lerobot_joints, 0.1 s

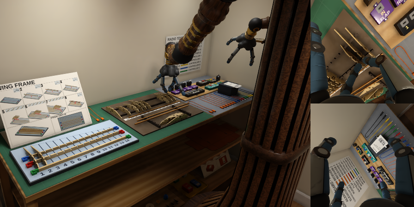R joints 105 81 -119 136 21 -71 -42, 486 -593 1092, 49 -41 -77, 11 90 -41, 195, tips 0 -110 179, 109 0 179, 0 109 179, -109 0 179. L joints -19 41 -28 49 18 -87 129, 702 -132 849, -1 1 -100, 0 -100 -1, 11, tips 0 15 178, 145 0 159, 0 -15 179, -144 0 160. Torso joints 536. Base. Camera -478 1077 1483, 67 -62 -40, -66 -75 5
{"right_j1.pos": 105.4, "right_j2.pos": 81.2, "right_j3.pos": -119.3, "right_j4.pos": 135.5, "right_j5.pos": 20.7, "right_j6.pos": -70.7, "right_j7.pos": -42.2, "right_grip.pos": 100, "right_thumb_x.pos": 0.0, "right_thumb_y.pos": -109.6, "right_thumb_z.pos": 178.9, "right_index_x.pos": 109.4, "right_index_y.pos": 0.0, "right_index_z.pos": 179.0, "right_middle_x.pos": 0.0, "right_middle_y.pos": 109.4, "right_middle_z.pos": 179.0, "right_ring_x.pos": -109.5, "right_ring_y.pos": 0.0, "right_ring_z.pos": 179.0, "left_j1.pos": -18.8, "left_j2.pos": 40.8, "left_j3.pos": -27.7, "left_j4.pos": 49.2, "left_j5.pos": 17.5, "left_j6.pos": -87.3, "left_j7.pos": 129.3, "left_grip.pos": 6, "left_thumb_x.pos": 0.0, "left_thumb_y.pos": 15.0, "left_thumb_z.pos": 178.5, "left_index_x.pos": 144.7, "left_index_y.pos": 0.0, "left_index_z.pos": 158.8, "left_middle_x.pos": -0.3, "left_middle_y.pos": -15.4, "left_middle_z.pos": 178.5, "left_ring_x.pos": -143.6, "left_ring_y.pos": 0.2, "left_ring_z.pos": 159.7, "t1.pos": 535.6, "forward.pos": 0.0, "left.pos": 0.0, "turn_left.pos": 0.0}

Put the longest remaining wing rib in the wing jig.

{"right_j1.pos": 105.6, "right_j2.pos": 81.2, "right_j3.pos": -119.3, "right_j4.pos": 135.6, "right_j5.pos": 20.7, "right_j6.pos": -70.6, "right_j7.pos": -42.2, "right_grip.pos": 100, "right_thumb_x.pos": 0.0, "right_thumb_y.pos": -109.6, "right_thumb_z.pos": 178.9, "right_index_x.pos": 109.4, "right_index_y.pos": 0.0, "right_index_z.pos": 179.0, "right_middle_x.pos": 0.0, "right_middle_y.pos": 109.4, "right_middle_z.pos": 179.0, "right_ring_x.pos": -109.4, "right_ring_y.pos": 0.0, "right_ring_z.pos": 179.0, "left_j1.pos": -19.3, "left_j2.pos": 42.3, "left_j3.pos": -27.2, "left_j4.pos": 44.2, "left_j5.pos": 17.9, "left_j6.pos": -83.3, "left_j7.pos": 127.9, "left_grip.pos": 5, "left_thumb_x.pos": 0.0, "left_thumb_y.pos": 15.0, "left_thumb_z.pos": 178.5, "left_index_x.pos": 146.7, "left_index_y.pos": 0.0, "left_index_z.pos": 157.4, "left_middle_x.pos": -0.3, "left_middle_y.pos": -15.8, "left_middle_z.pos": 177.7, "left_ring_x.pos": -146.4, "left_ring_y.pos": 0.2, "left_ring_z.pos": 157.1, "t1.pos": 535.6, "forward.pos": 0.0, "left.pos": 0.0, "turn_left.pos": 0.0}
